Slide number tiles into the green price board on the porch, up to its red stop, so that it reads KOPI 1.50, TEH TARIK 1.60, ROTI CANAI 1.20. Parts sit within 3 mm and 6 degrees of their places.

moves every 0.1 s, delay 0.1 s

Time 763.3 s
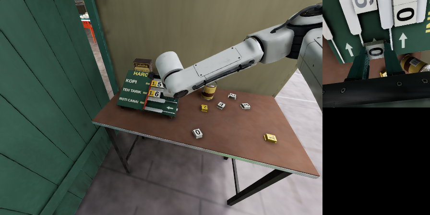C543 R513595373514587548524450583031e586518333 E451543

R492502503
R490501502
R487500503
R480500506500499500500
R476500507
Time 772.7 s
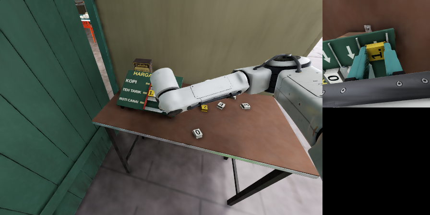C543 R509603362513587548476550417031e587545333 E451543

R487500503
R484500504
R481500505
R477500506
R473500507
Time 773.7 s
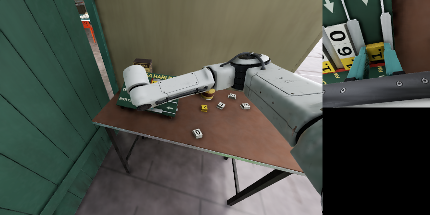C543 R486604369514587548476550417031e564545339 E451543

R493500502500500500517
hold
R499499500
hold
hold
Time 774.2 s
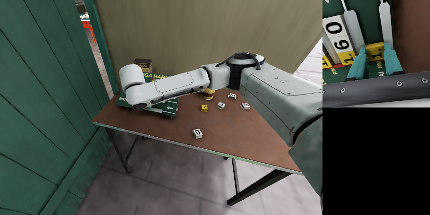C543 R484604369514587548476550417035e561546339 E451543

R500500500
hold
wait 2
R500496498
R500492496
R505487495499503502500
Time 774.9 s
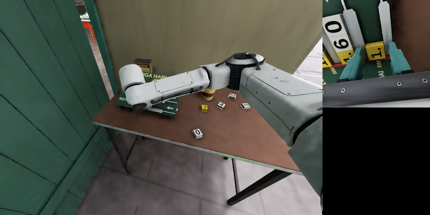C543 R483603369514587548476550417048e561546339 E451543

R512484496499508505504
R527482500497517510500e529497496
R541484505495526514500e544490493
R554486510494533517500e553492488
R560488512493537518500
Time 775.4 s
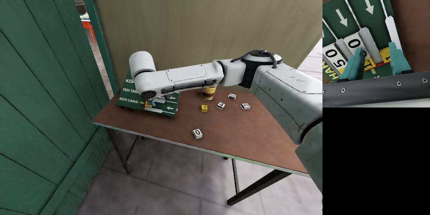C543 R494595368512590541450541424049e573543337 E451543

R563489513492539517500
R563490514492540515500e548502477
R562490514491541513500e543490478
R562490514491541511500e537493478
R563493514491540509500e532499478
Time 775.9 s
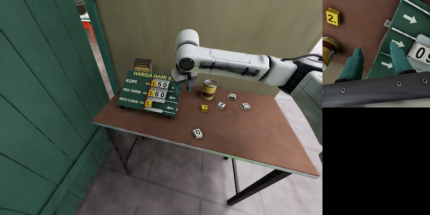C543 R528589375506598521403511477052e601544326 E451543

R563495513490539507500e528487481
R563497513491534505500e524483483
R563498515493527503500e519492484
R563501516496517502500e517498484
R562503516498508501500
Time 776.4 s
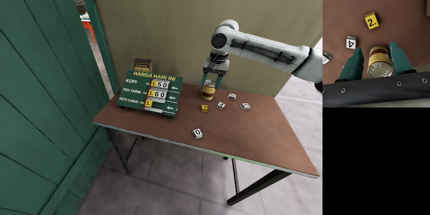C543 R558587382501600503407500537052e615539315 E451543

R563505516
R562507517
R559512517500500499500e504500496
R554518518e499502501
R544522517e495507504
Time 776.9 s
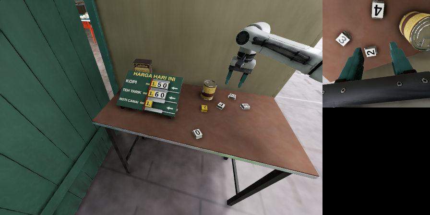C543 R592590391499600500412499548052e620540310 E451543

R531525515e492509507
R513527511e491510508
R500527507e492513506
R492524505e492517504
R490520504e492516504
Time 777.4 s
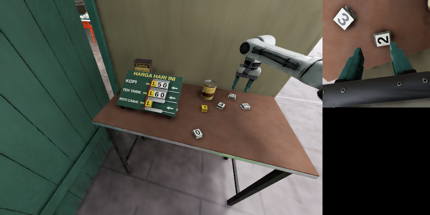C543 R609604399500600500412500548052e617545313 E451543

R491514503
R494509501
R497504500
R498501500
R499500500
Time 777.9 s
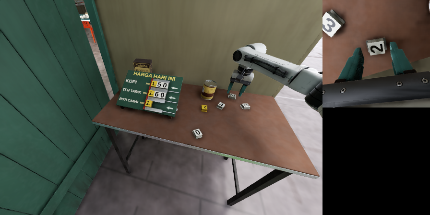C543 R605611400500600500412500548052e614550314 E451543

hold
hold
R500501500
R500504500
R500509500
R500511499500501500475
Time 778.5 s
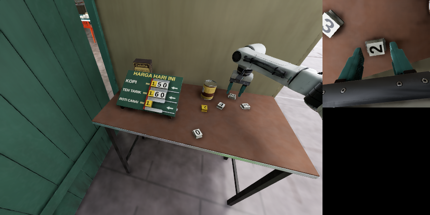C543 R605612400500600500412500548052e614550314 E451543

R500509499
R501506500
hold
hold
hold
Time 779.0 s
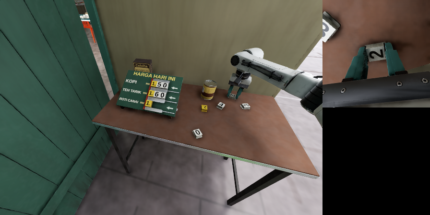C543 R605616400500600500413500549032e613553314 E451543

R500499500500500500493
R500499500500500500493
R500500500500500500504
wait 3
R503494499500500500490
R506488498
R510480497
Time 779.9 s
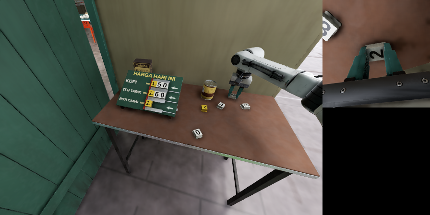C543 R606615400500600500413500548031e613553314 E451543

R512475496500499500500
R508472494501497500500e512484493
R500473491502494500500
R483477486503487499500
R466482483505479498500
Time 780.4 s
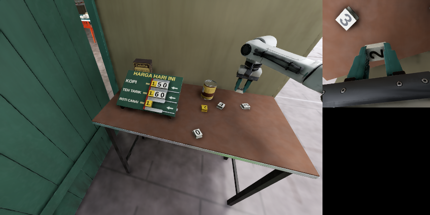C543 R609602396501600502409500542031e619546310 E451543

R452488480506474496500e513500484
R444492477507472495500e509500489
R440493477507471495500e504500495
R440494477506470494500
R440495477506470493500
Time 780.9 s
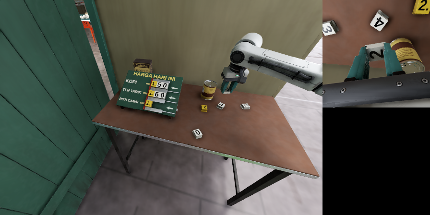C543 R581596385505599516400506494031e625546303 E451543

R439496477506471492500e492497511
R439498477506471491500e487493517
R440499477506471490500e483492521
R441500477505472489500e475492527
R441501477505472488500e470491530
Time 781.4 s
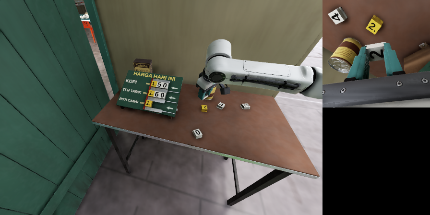C543 R551595374509595530418524449031e619544311 E451543

R440503478505473487500e463492533
R442505479505474487500e455493534
R447508482504476487500e453494531
R455508485503479488500e455493526
R468508491502485492500
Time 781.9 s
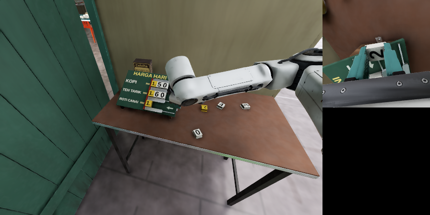C543 R518597361513588545464546419031e598540328 E451543

R482508497502491496500
R493506500
R498504501500499499500
hold
hold
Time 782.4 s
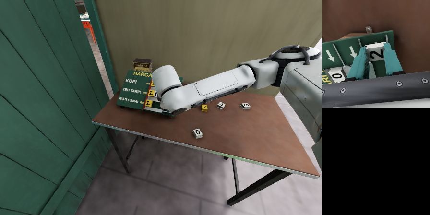C543 R511600360513587548477550417031e588539333 E451543

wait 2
R499502501
R498504503
R498506504
R498506504
R496505503
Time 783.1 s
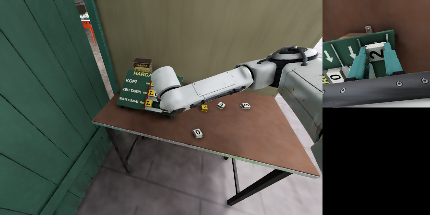C543 R510602361514587548477550417031e587540333 E451543

R493503502
R489501503
R487500503
R484499504
R482500505
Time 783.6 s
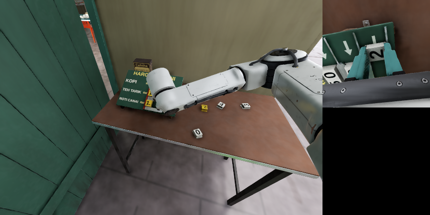C543 R506604363514587548477550417031e583541335 E451543

R478500506e479500506
R475499507e474498507
R477499506
R483499504
R489499502
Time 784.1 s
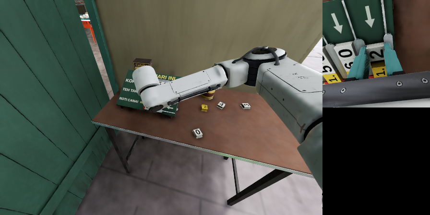C543 R495603366514587548477550417031e571541338 E451543

R493500501500500501517
hold
hold
R500499500500500500500
hold
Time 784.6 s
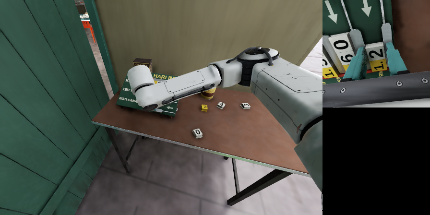C543 R491603367513587548476550417044e568542338 E451543

hold
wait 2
R500497498
R500493495
R504490491498498500500
R511489486496496499504
